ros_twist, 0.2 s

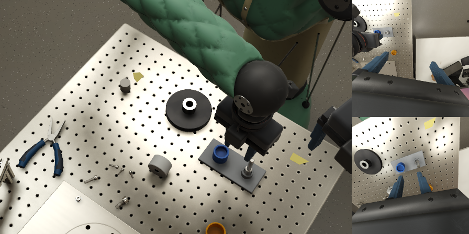R 529 373 993, 0 -1 -100, -16 99 -1, 36. L 525 552 1194, 0 0 -100, 0 100 0, 110. Camera 953 623 1929, -35 -35 -87, -76 64 5

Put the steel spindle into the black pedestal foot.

right_twist: {linear: {x: -0.053, y: 0.078, z: -0.061}, angular: {x: 0.02, y: -0.02, z: 0.05}}
right_gripper: {position: 0.036}
left_twist: {linear: {x: 0.000, y: 0.001, z: 0.000}, angular: {x: 0.00, y: 0.00, z: 0.00}}
left_gripper: {position: 0.110}
